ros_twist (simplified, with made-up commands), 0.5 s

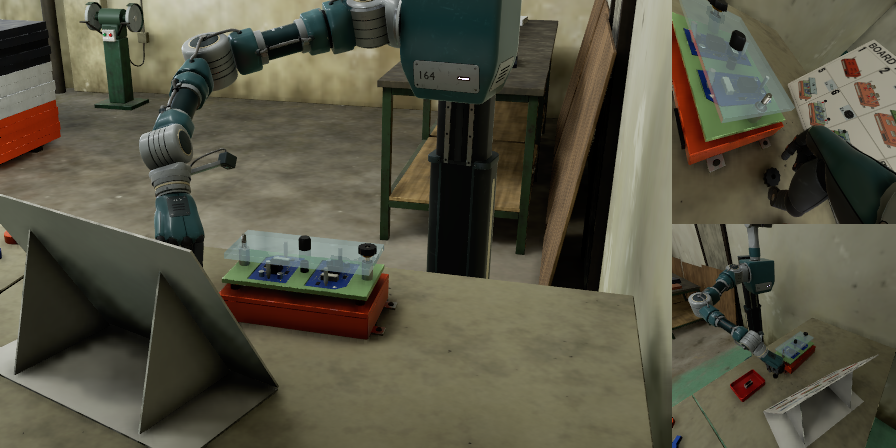R 624 -234 48, 0 -1 -100, 69 72 0, 26, tips 15 18 124, 15 76 126, 7 43 74, -10 40 66, -22 39 59. Base. Camera 1604 542 624, -83 -43 -37, -46 89 0

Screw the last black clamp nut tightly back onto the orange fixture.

twist: {linear: {x: 0.002, y: -0.002, z: -0.020}, angular: {x: 0.00, y: 0.00, z: 0.00}}
gripper: {position: 0.026}
thumb: {thumb_x: 0.000, thumb_y: 0.000, thumb_z: 0.000}
index: {index_x: 0.000, index_y: 0.000, index_z: 0.000}
middle: {middle_x: 0.000, middle_y: 0.000, middle_z: 0.000}
ring: {ring_x: 0.000, ring_y: 0.000, ring_z: 0.000}
little: {little_x: 0.000, little_y: 0.000, little_z: 0.000}
cmd_vel: {linear: {x: 0.000, y: 0.000}, angular: {z: 0.000}}
